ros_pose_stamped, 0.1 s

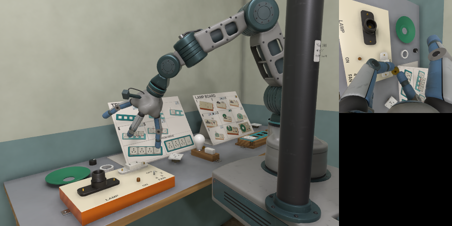R 442 312 194, 45 36 -82, 82 -53 22, 15, tips 0 -16 157, 102 0 153, 0 18 158, -102 0 154. Base. Camera -325 525 374, 90 -41 -15, -42 -91 -2
pose: {position: {x: 0.4423, y: 0.3125, z: 0.1939}, orientation: {x: -0.822, y: -0.485, z: -0.297, w: 0.042}}
gripper: {position: 0.0149}
thumb: {thumb_x: 0.0000, thumb_y: -0.0163, thumb_z: 0.1572}
index: {index_x: 0.1024, index_y: 0.0000, index_z: 0.1533}
middle: {middle_x: 0.0000, middle_y: 0.0176, middle_z: 0.1576}
ring: {ring_x: -0.1018, ring_y: 0.0000, ring_z: 0.1539}
base: {forward: 0.0000, left: 0.0000, turn_left: 0.000}

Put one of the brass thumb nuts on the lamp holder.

pose: {position: {x: 0.4216, y: 0.3685, z: 0.1957}, orientation: {x: -0.792, y: -0.536, z: -0.286, w: 0.056}}
gripper: {position: 0.0000}
thumb: {thumb_x: 0.0000, thumb_y: -0.0109, thumb_z: 0.1547}
index: {index_x: 0.1023, index_y: 0.0000, index_z: 0.1534}
middle: {middle_x: 0.0000, middle_y: 0.0088, middle_z: 0.1538}
ring: {ring_x: -0.1027, ring_y: 0.0000, ring_z: 0.1536}
